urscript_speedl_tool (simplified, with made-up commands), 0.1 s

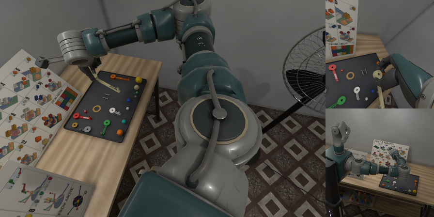R -284 467 447, 2 100 0, -39 1 92, 22, tips 15 28 124, 24 65 125, 7 66 125, -10 42 56, -22 42 51. Base. Head -62 58. Camera 693, 0 85 53, 100 0 0

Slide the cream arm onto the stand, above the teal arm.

speedl(in_tool([0.045, -0.019, -0.037, -0.03, 0.02, -0.66]), a=5)
rq_move(236)
set_thumb([0.000, 0.000, 0.000])
set_index([0.000, 0.000, 0.000])
set_middle([0.000, 0.000, 0.000])
set_ring([0.000, 0.000, 0.000])
set_little([0.000, 0.000, 0.000])
set_base([0.000, 0.000, 0.00])
set_head([0.00, 0.00])
